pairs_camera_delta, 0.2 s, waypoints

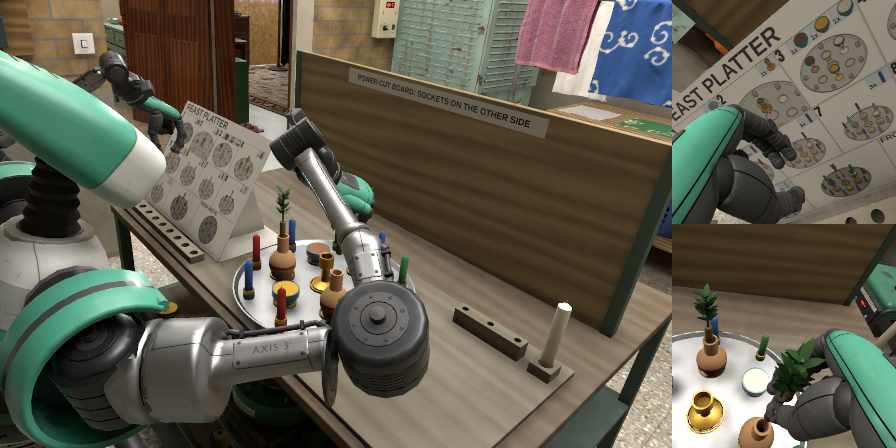R 11 -3 899, -16 67 73, 96 -7 27, 5, tips 16 36 125, 24 55 125, 7 56 126, -10 40 61, -21 40 55. L -410 -183 1214, -8 89 44, -67 28 -69, 25, tips 15 -27 124, 23 -67 126, 7 -67 125, -10 -40 66, -22 -39 60. Base. Camera 620, 7 -89 -45

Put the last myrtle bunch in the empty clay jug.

R: position x=-8 y=+31 z=+15 rotation rx=-0.3 ry=+0.2 rz=+0.3 grip=-5 thumb thumb_x=+0 thumb_y=+6 thumb_z=-2 index index_x=-1 index_y=-1 index_z=+0 middle middle_x=+0 middle_y=-4 middle_z=-2 ring ring_x=+0 ring_y=+0 ring_z=+0 little little_x=+0 little_y=+0 little_z=+0 | L: position x=+0 y=+0 z=-1 grip=+1 thumb thumb_x=+0 thumb_y=+0 thumb_z=+0 index index_x=+1 index_y=-1 index_z=+0 middle middle_x=+0 middle_y=+0 middle_z=+0 ring ring_x=+0 ring_y=+0 ring_z=+0 little little_x=+0 little_y=+0 little_z=+0 | base forward=+0 left=+0 turn_left=+0.0
